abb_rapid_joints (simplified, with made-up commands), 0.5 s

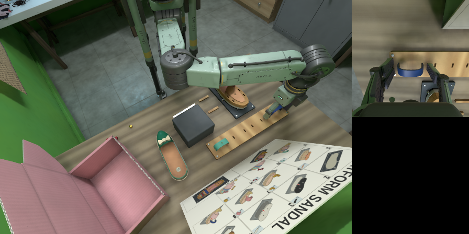R joints 13 99 -88 89 99 -92 61, 698 295 833, 0 0 -100, 27 -96 0, 79. Torso joints 582. Base. Camera 945 -100 1441, -48 2 -88, 24 96 -11
MoveAbsJ [13.1,99.4,-88.0,89.2,99.3,-92.2,60.5], v10, fine, tool0;
g_MoveTo 78.6;
Set_torso [581.6];
Set_base [0.0,0.0,0.0];

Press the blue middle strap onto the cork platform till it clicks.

g_MoveTo 48.6;
Set_base [-0.2,0.0,0.0];
